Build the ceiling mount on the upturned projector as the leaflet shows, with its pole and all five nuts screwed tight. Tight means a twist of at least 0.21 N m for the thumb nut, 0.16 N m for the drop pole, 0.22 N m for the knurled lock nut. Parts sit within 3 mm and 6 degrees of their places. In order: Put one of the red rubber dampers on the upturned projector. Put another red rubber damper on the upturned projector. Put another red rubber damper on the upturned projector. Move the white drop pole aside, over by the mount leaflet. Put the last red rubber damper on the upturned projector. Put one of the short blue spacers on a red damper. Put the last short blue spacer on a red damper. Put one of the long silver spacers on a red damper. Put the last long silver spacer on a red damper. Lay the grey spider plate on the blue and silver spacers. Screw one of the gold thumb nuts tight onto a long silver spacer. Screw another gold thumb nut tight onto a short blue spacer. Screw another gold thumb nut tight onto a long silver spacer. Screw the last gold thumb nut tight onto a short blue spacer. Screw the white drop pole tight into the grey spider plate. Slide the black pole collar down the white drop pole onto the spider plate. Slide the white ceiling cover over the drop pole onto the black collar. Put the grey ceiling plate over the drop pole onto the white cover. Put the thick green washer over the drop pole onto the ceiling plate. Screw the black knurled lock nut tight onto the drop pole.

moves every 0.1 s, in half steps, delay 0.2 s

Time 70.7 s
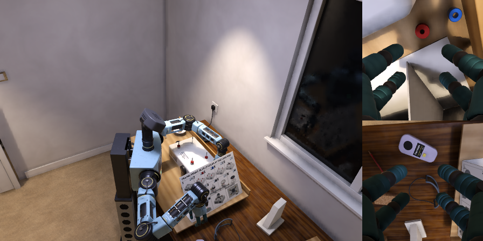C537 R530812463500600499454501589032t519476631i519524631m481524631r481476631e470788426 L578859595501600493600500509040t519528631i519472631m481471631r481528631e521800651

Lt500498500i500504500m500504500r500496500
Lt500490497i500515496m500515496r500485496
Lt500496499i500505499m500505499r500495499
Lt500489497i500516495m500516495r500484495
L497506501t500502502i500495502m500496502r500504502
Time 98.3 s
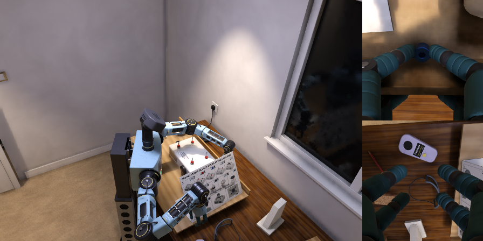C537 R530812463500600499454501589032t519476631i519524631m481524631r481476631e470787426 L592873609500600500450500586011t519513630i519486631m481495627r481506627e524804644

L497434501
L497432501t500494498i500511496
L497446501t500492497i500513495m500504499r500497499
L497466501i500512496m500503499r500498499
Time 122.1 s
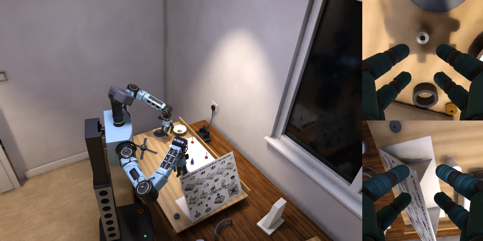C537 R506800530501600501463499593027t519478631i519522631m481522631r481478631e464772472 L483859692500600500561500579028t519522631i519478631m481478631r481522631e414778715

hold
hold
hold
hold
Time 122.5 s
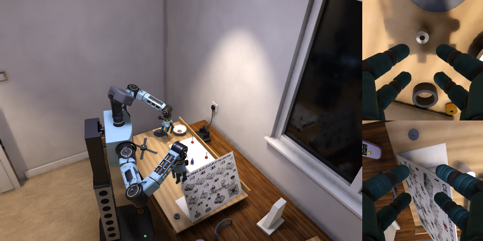C537 R505797518500600500463500593027t519478631i519522631m481522631r481478631e455773468 L483859692500600500562500579028t519522631i519478631m481478631r481522631e414778715

hold
hold
hold
R496500502
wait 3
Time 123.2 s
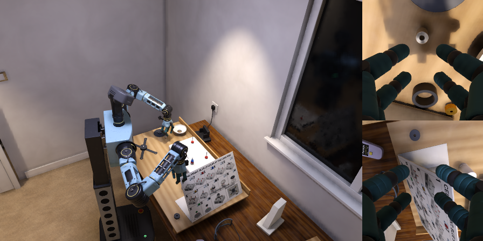C537 R505797517500600500463500593027t519478631i519522631m481522631r481478631e455772468 L483859692500600500562500579028t519522631i519478631m481478631r481522631e414778715

hold
L497514500
L497530500
L497548500
L499556499
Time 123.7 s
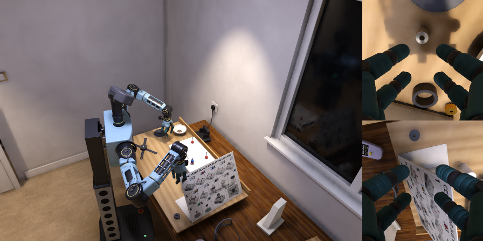C537 R505797518500600500463500593027t519478631i519522631m481522631r481478631e455772468 L483859692500600500562500579028t519522631i519478631m481478631r481522631e414778715

L499556499
L499548499
L496532499
hold
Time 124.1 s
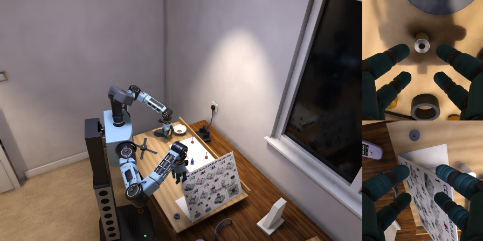C537 R505797518500600500463500593027t519478631i519522631m481522631r481478631e455773468 L483867692500600500562500579028t519522631i519478631m481478631r481522631e417780715

hold
hold
hold
Lt500494500i500510500m500505500r500490500
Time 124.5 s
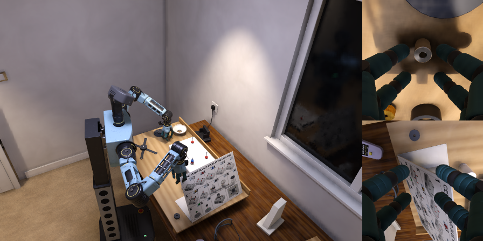C537 R505797518500600500463500593027t519478631i519522631m481522631r481478631e455772468 L483872692500600500562500579028t519522631i519478631m481478631r481522631e418782714

hold
Lt500494500i500504500m500505500r500495500
Lt500494500i500504500m500505500r500496500
Lt500499500i500500501m500505500
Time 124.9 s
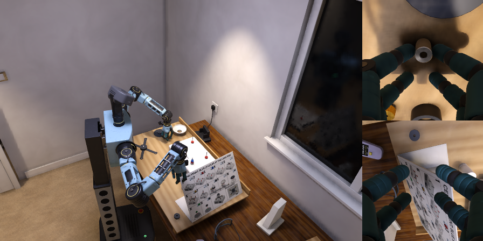C537 R505797518500600500463500593027t519478631i519522631m481522631r481478631e455773468 L483872692500600500561500579016t519517631i519485631m481482631r481514631e418782714

Lt500496498i500506498m500505498r500494498
Lt500488494i500519491m500516492r500483492
Lt500482491i500528485m500524487r500475486
Lt500484493i500525487m500518491r500482490
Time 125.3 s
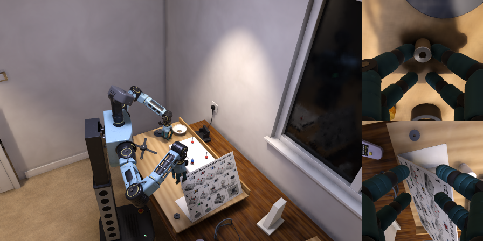C537 R505797518500600500463500593027t519478631i519522631m481522631r481478631e455772468 L483872692500600500561500579013t519515631i519485631m481488630r481510630e418782714

Lt500485494m500515493r500486492
Lt500486494
Li500524488m500514493
Li500523488
Lr500487492
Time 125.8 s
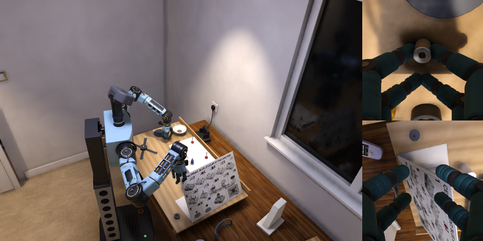C537 R505797518500600500463500593027t519478631i519522631m481522631r481478631e455773468 L483872692500600500561500579011t519513630i519486631m481493628r481504628e418782714

L499494501t500487495m500513493r500487493
L500474500e499486501
L503446497
L519414485
L537392472
L565388451
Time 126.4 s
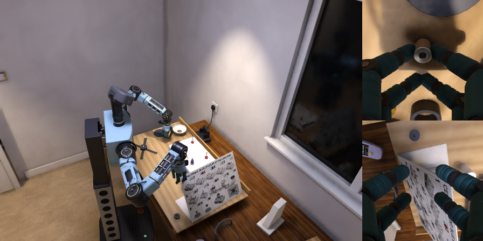C537 R505797518500600500463500593027t519478631i519522631m481522631r481478631e455772468 L483868692500600500561500579011t519514630i519486631m481493628r481504628e417780715

L587396437i500522489m500512493r500488493
L605410423
L614422417e617470449
L618430413
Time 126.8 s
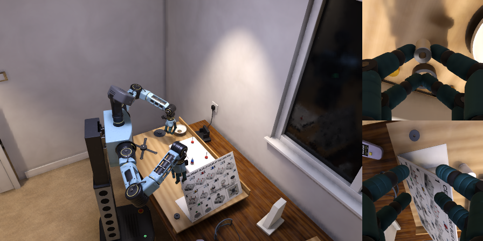C537 R505797518500600500463500593027t519478631i519522631m481522631r481478631e455772468 L492851686500600500561500579011t519514630i519486631m481493628r481504628e423776713

L619434412
R497498500 L619434412
L619436412
L616438415
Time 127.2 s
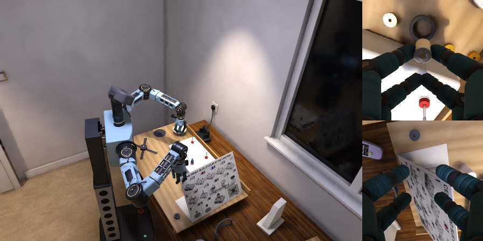C537 R505797518500600500463500593027t519478631i519522631m481522631r481478631e455772468 L511839673499600500562500579011t519514630i519486631m481493628r481504628e442771704

L611448420
L584480437
L555510459
L526522481
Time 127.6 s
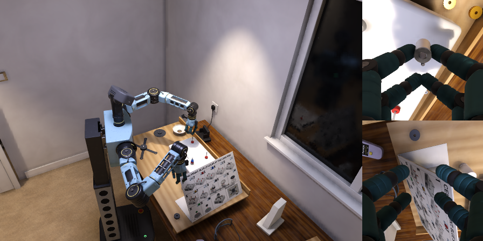C537 R505797518500600500463500593027t519478631i519522631m481522631r481478631e455772468 L530830659499600500562501579011t519514630i519486631m481493628r481504628e459769687

hold
hold
hold
hold
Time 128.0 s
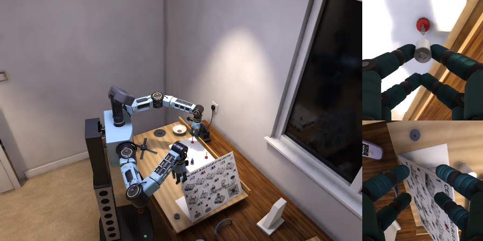C537 R505797517500600500463500593027t519478631i519522631m481522631r481478631e455772468 L538831653499600500562500579011t519514630i519486631m481493628r481504628e465771677

hold
L489502506
L481504512
L481508512
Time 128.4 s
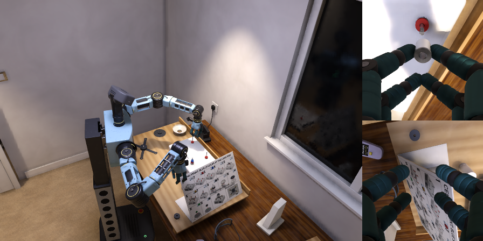C537 R505797517500600500463500593027t519478631i519522631m481522631r481478631e455772468 L538831653500600500562500579011t519514630i519486631m481493628r481504628e465771678

L486510509
L492512503
L496516502
L497520500
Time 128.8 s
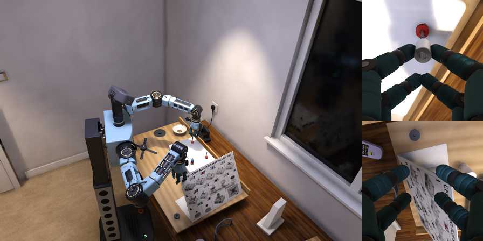C537 R505797518500600500463500593027t519478631i519522631m481522631r481478631e455772468 L536833655500600500562500579011t519514630i519486631m481493628r481504628e463771681

L496526502
L496540502
L496552502
L497550503
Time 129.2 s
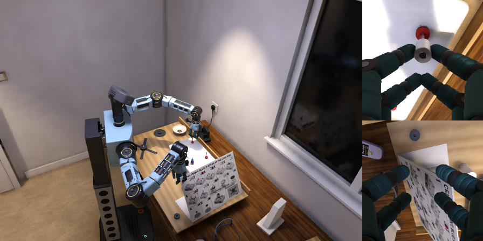C537 R505797517500600500463500593027t519478631i519522631m481522631r481478631e455772468 L536836655500600500562500579011t519514630i519486631m481493628r481504628e463773681

L497542500
L499528501
L497518500
L496510502
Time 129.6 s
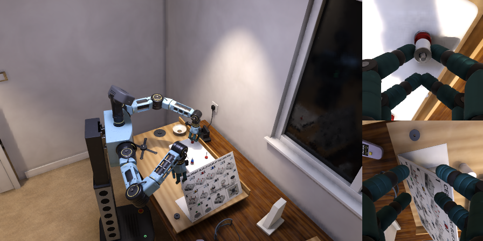C537 R505797518500600500463500593027t519478631i519522631m481522631r481478631e455772468 L535844655500600500562500579011t519514630i519486631m481493628r481504628e464776680

hold
hold
hold
L497498503t500493498i500512495m500507497r500493497
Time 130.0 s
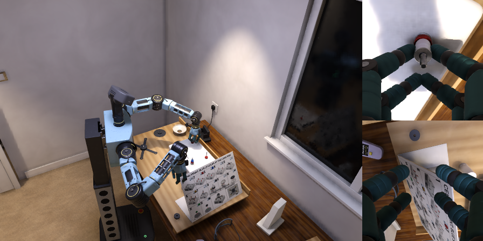C537 R505797517500600500463500593027t519478631i519522631m481522631r481478631e455772468 L535846655500600500562500579011t519514630i519487631m481493628r481504628e464777680

Lt500499500i500499500m500501500r500501500
L497496503t500502500i500498500m500498500r500502500
L499494501t500504500i500496500m500496500r500504500
L496474502t500507500i500494500m500491501r500510501
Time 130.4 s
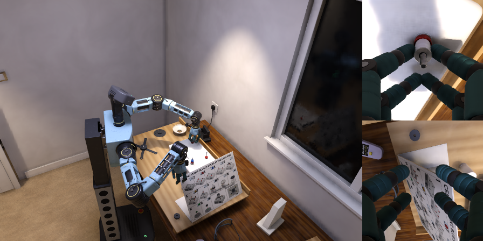C537 R505797517500600500463500593027t519478631i519522631m481522631r481478631e455772468 L535846655500600500562500579014t519515631i519485631m481493628r481506628e464777680

L495448506500502500500t500507500i500494500m500490502r500512502
L485418530500506500500t500503500i500496500m500491502r500511502
L476404560500510500500m500493502r500507502
L462416599500512500500r500505501
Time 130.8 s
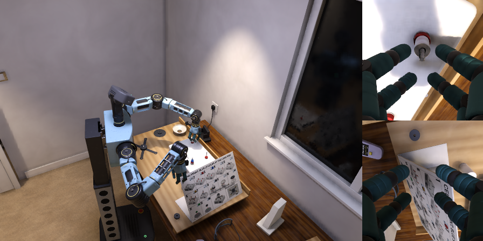C537 R505797517500600500463500593027t519478631i519522631m481522631r481478631e455772468 L535841655500600500562500579027t519522631i519479631m481484629r481516630e463776680

L451438627499512501500
L445464643499514501500
L445480643499512501500m500499500
L453490623500510500500
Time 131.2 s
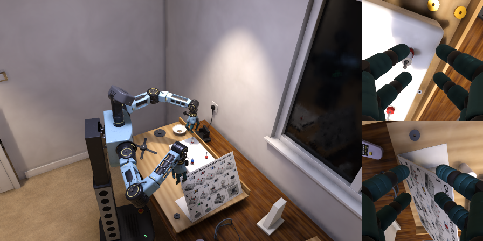C537 R505797517500600500463500593027t519478631i519522631m481522631r481478631e455772468 L530828671500600500567500574027t519522631i519478631m481479631r481521631e457770690

L462494596501508501500
L475498559e478494518
L487498529501502501500
hold
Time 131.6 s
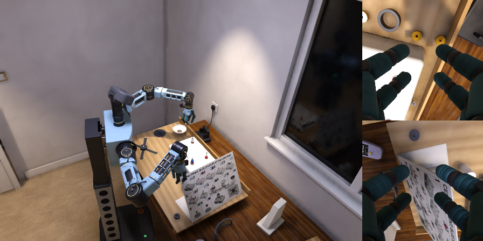C537 R505797518500600500463500593027t519478631i519522631m481522631r481478631e455772468 L523827690500600499571500570027t519522631i519478631m481478631r481522631e447769700

L497498503
hold
hold
B503498497
B512492488
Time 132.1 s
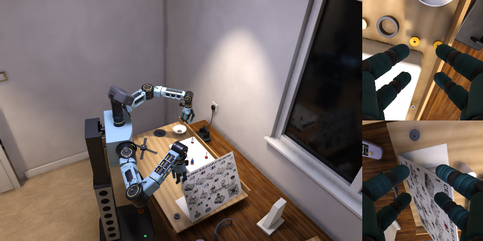C537 R505797518500600500463500593027t519478631i519522631m481522631r481478631e455772468 L522827692500600500571500570027t519522631i519478631m481478631r481522631e446768701

B524483475
B534474463
B542468455
B546465451
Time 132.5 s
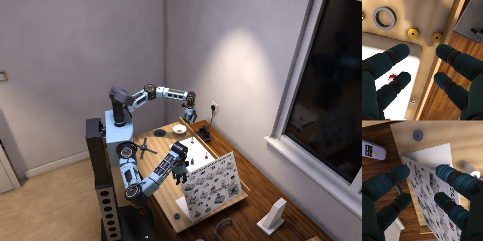C537 R507796513501600499466501594027t519478631i519522631m481522631r481478631e457772465 L530826687500600499574500568027t519522631i519478631m481478631r481522631e456769697

B546465451
B542469455
B534475463
B523482474
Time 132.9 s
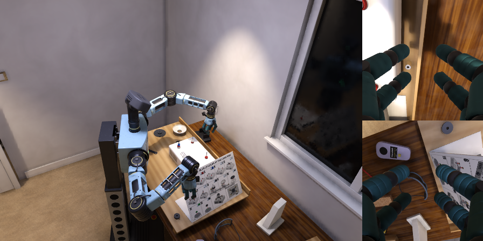C537 R520798488500600500480500598027t519478631i519522631m481522631r481478631e461772448 L566827657499600500582501557027t519522631i519478631m481478631r481522631e492768679

B511491488
hold
hold
hold
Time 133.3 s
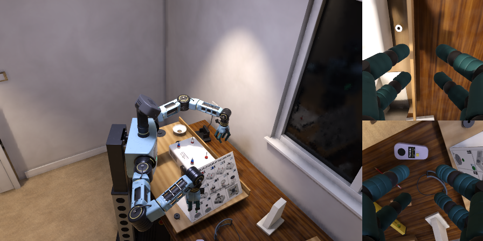C537 R523798473500600500488500599027t519478631i519522631m481522631r481478631e461772439 L583827638499600501587500550027t519522631i519478631m481478631r481522631e510768667

hold
hold
hold
hold
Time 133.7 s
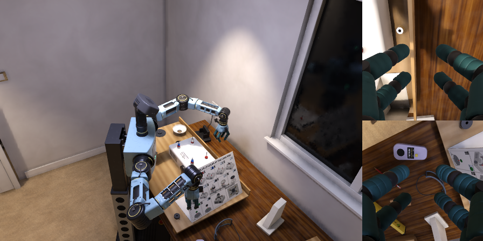C537 R522797475500600500488500599027t519478631i519522631m481522631r481478631e462772439 L582827640500600500587500550027t519522631i519478631m481478631r481522631e511768667

hold
hold
hold
hold
